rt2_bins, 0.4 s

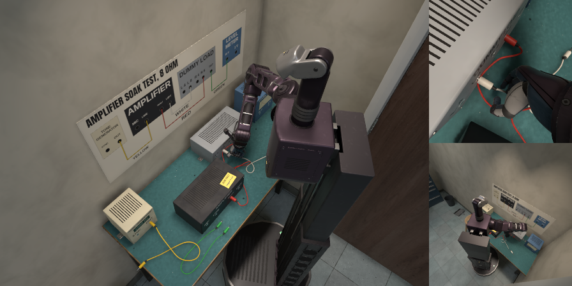R 273 -274 38, 46 36 -81, -42 -71 -56, 11, tips 15 23 91, 14 57 92, 5 37 63, -8 34 55, -18 33 50. Base. Camera 179 592 1234, 12 -61 -78, -98 -18 -2

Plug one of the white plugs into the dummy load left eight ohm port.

0 127 128 128 128 128 128 237 128 131 128 129 124 128 128 128 128 128 128 128 128 128 128 128 128 128
